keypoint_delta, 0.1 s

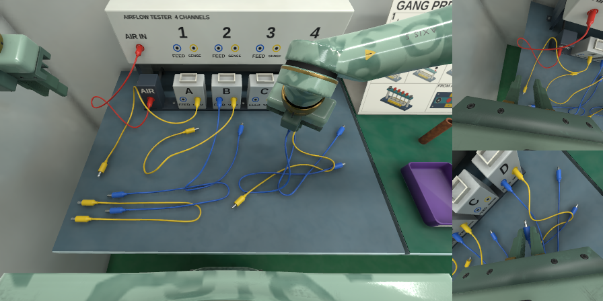R 154 390 306, 18 94 29, 86 -1 -51, 12. L -337 293 314, 0 94 34, 100 0 -1, 26. Base. Head 0 59. Camera 507, 0 86 51, 100 0 0

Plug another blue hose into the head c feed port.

R481515519494499499477499517 L500500500 B500500500
